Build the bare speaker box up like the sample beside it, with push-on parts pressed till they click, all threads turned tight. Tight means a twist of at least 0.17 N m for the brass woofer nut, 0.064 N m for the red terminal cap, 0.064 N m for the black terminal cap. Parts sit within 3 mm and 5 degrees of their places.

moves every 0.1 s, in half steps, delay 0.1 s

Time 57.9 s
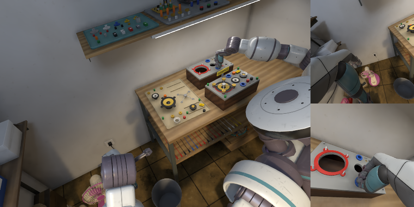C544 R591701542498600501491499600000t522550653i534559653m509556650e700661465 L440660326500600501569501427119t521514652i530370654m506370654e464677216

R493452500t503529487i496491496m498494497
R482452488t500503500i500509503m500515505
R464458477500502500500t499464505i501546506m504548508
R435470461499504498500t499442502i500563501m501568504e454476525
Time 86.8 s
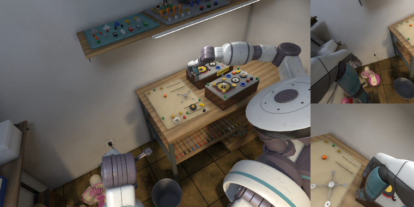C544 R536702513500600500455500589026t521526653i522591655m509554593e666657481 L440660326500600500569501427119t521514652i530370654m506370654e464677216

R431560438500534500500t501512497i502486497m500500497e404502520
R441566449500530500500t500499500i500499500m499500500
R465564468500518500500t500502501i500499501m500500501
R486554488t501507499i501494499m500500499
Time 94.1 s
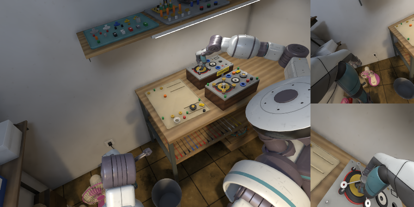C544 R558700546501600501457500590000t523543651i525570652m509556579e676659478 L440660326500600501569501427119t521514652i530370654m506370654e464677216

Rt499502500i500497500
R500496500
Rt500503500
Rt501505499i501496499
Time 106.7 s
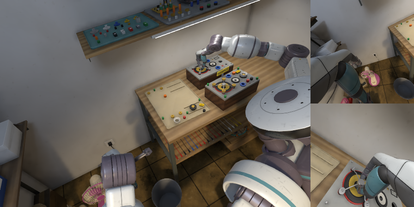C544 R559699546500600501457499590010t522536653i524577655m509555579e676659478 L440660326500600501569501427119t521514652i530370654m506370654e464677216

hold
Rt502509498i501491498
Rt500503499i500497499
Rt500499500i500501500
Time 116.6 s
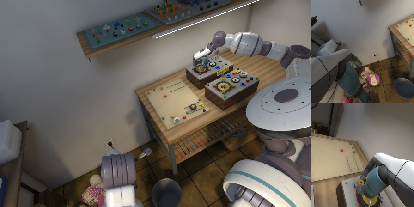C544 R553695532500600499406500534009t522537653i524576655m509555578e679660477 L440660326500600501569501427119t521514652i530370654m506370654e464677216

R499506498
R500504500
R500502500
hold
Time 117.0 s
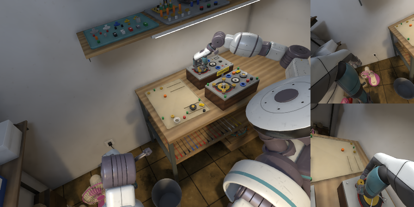C544 R553696531500600498406501534009t522537653i524576655m509555578e678660477 L440660326500600501569501427119t521514652i530370654m506370654e464677216

hold
R500504500t501508498i501492498
R500508500t501509498
R500510500i501491498
R500510500t501509498e500496500
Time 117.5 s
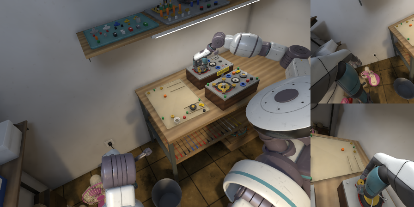C544 R553697531500600498406501534008t522537653i524576655m509555578e678661477 L440660326500600501569501427119t521514652i530370654m506370654e464677216

R500510500e500494500
R500508500
hold
hold
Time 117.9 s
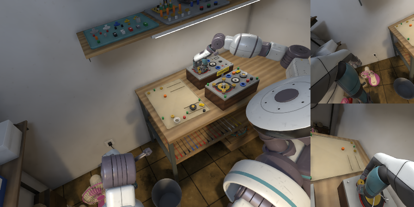C544 R553699531500600498406501534008t522537653i524576655m509555578e679660477 L440661326500600501569501427119t521514652i530370654m506370654e464677216

Rt501505499i501495499
Rt500499500i500499500
Ri500501500
Rt500499500
Rt500499500i500501500
Rt500499500i500501500
Rt500495500i499505500m500500501
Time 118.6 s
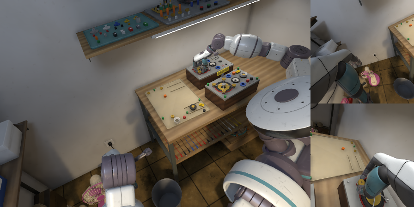C544 R553700531500600498406501534011t522535653i524578655m509555578e679660477 L440660326500600501569501427119t521514652i530370654m506370654e464677216

Ri499507499m500500502
Rt500497500i499505499m500498509
Rt499500500i500502500m500498510
R510502507503500500500t500502500m500499509
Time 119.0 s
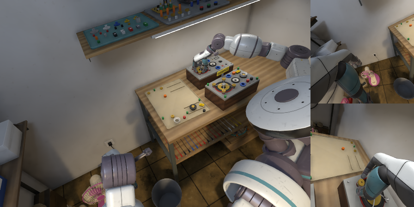C544 R553700531500600498406501534017t522531653i523584654m509554584e679660477 L440660326500600501569501427119t521514652i530370654m506370654e464677216

R527508517m499501506
R520510525503500500500t500501500m499500503
R487504524m500501503
R460500496
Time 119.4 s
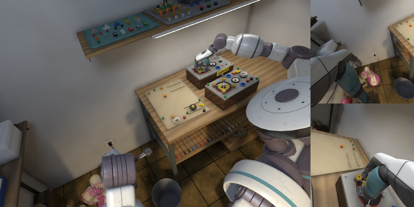C544 R556701535500600499406500534015t522533653i523583655m508554591e681661476 L440660326499600501569501427119t521514652i530370654m506370654e464677216

R459502456m500501501
R484500440
R518498453
R538498495t502503500
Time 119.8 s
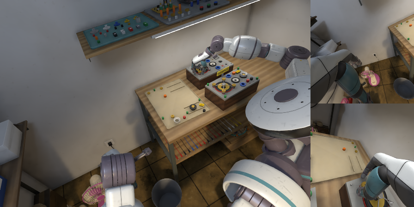C544 R550701527500600500406500534017t521531653i523583655m508554593e678661477 L440661326500600501569501427119t521514652i530370654m506370654e464677216

R540502545e517496493
R515502563
R485502548
R464500504i500497499
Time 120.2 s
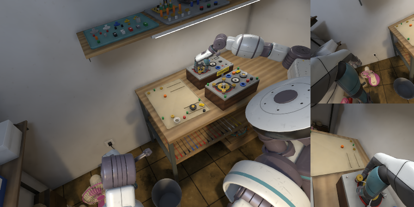C544 R556701535500600499406500534016t522533653i523584655m508554593e681661476 L440661326500600501569501427119t521514652i530370654m506370654e464678216

R461500456
R485500437i499500500
R515500452
R536500496i500501500
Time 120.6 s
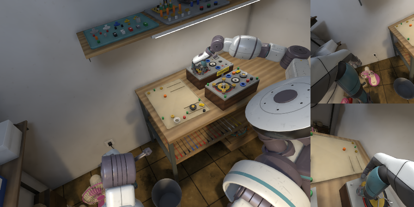C544 R551701527500600500406500534017t521532654i523583655m508554593e678661477 L440660326500600501569501427119t521514652i530370654m506370654e464677216

R540500545e513498493
R518502563e491494504
R486502549
R464502504i500497500
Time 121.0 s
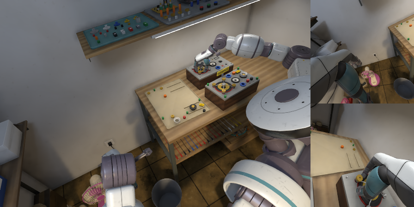C544 R556701535500600499406500534016t522533654i523584655m508554593e681661476 L440661326500600501569501427119t521514652i530370654m506370654e464677216

R459500456
R483500438
R518498453i499500500
R536498496
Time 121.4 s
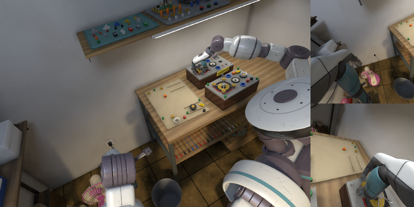C544 R551701527500600500406500534017t521532654i523583655m508554593e678661477 L440660326500600501569501427119t521514652i530370654m506370654e464677216

R540502545
R515502563e489496505
R486504549i500496499e466492514
R464500504e468494513
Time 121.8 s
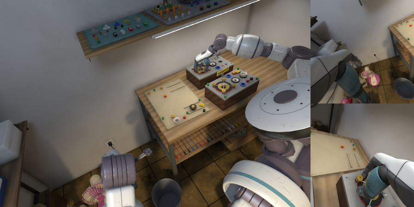C544 R556701535500600499406500534016t522533654i523584655m508554593e681661476 L440661326500600501569501427119t521514652i530370654m506370654e464677216

R460500455i500499500e491496504
R485502437e515502494
R516498454i500500501e534502486
R538496498i500501500
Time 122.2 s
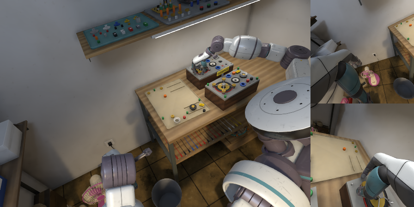C544 R551701527500600500406500534016t521532654i523583655m508554593e679661477 L440661326500600501569501427119t521514652i530370654m506370654e464678216

R540502545
R517502562
R485504548i500495499
R462500502
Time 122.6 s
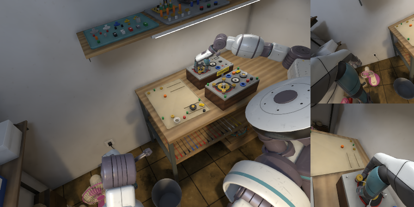C544 R556701535500600499406500534016t522533654i523585655m508554593e681661476 L440660326500600501569501427119t521514652i530370654m506370654e464677216

R460500455
R483500438
R516498454e536496484
R538498498
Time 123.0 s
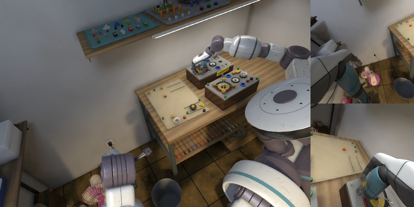C544 R551701527500600500406500534017t521532654i523583655m508554593e678661477 L440661326500600501569501427119t521514652i530370654m506370654e464677216

R540500545
R515504563
R486504549
R469500522
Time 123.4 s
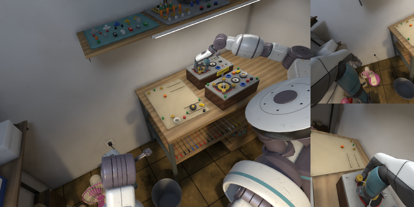C544 R556701535500600499406500534016t522533654i523584655m508554593e681661476 L440660325500600501569501427119t521514652i530370654m506370654e464677216

hold
hold
hold
R501500502
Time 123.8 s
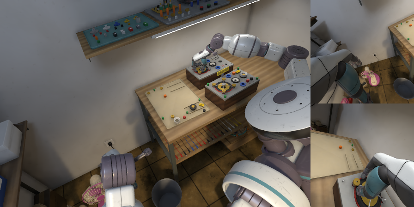C544 R552701536500600499406501534016t522533654i523583655m508554593e677661478 L440660325500600501569501427119t521514652i530370654m506370654e464677216

hold
hold
R498500501
hold
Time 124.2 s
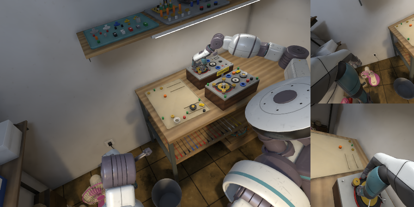C544 R552701537500600500406500534016t522533654i523583655m508554593e677661478 L440660326500600501569501427119t521514652i530370654m506370654e464677216

hold
hold
R487500465
R479500436e511494495
R500500441e528494487
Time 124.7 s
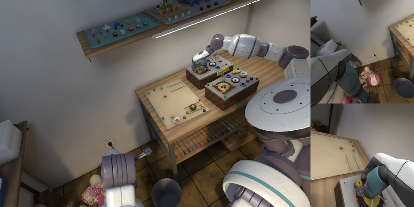C544 R551701532500600499406500534018t519530654i523583655m508554593e677661478 L440660326500600500569501427119t521514652i530370654m506370654e464677216

R528500470
R542502521
R530500559
R500502559
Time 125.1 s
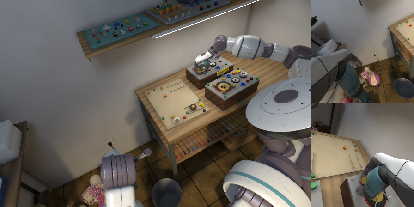C544 R555701530500600500406500534018t522533654i523587655m508555593e682661475 L440660325500600501569501427119t521514652i530370654m506370654e464677216

R471504528
R459500477
R468500442
R499500444e526496489
